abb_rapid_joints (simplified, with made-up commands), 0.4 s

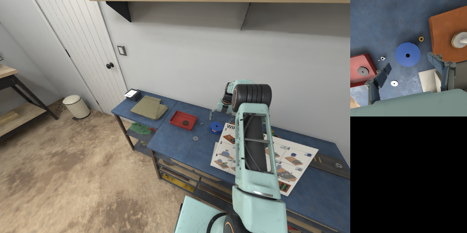R joints -11 62 -9 60 9 59 5, 675 78 890, 0 0 -100, -4 -100 0, 117. Torso joints 405. Base. Camera -5 165 1543, 65 26 -71, 37 -93 0
MoveAbsJ [-11.3,61.7,-9.0,60.0,9.1,58.9,4.6], v10, fine, tool0;
g_MoveTo 116.5;
Set_torso [405.3];
Set_base [0.0,0.0,0.0];

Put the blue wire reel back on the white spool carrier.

MoveAbsJ [-11.1,64.0,-8.3,59.8,9.2,56.5,4.6], v80, fine, tool0;
Set_torso [404.3];
Set_base [0.0,-0.1,0.0];
